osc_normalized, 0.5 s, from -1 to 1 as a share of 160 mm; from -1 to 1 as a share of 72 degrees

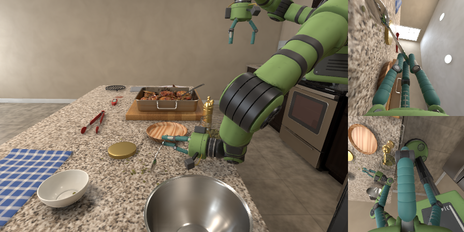R 414 1 404, 0 0 -100, 0 -100 0, 102. L 441 390 88, 91 41 -2, -23 55 80, 15. Camera 17 795 403, 65 -67 -36, -72 -69 1

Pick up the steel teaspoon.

[0.000, 0.000, 0.000, 0.000, 0.000, 0.000, -1.00, 0.008, -0.004, -0.047, -0.009, -0.035, 0.023, 1.00]
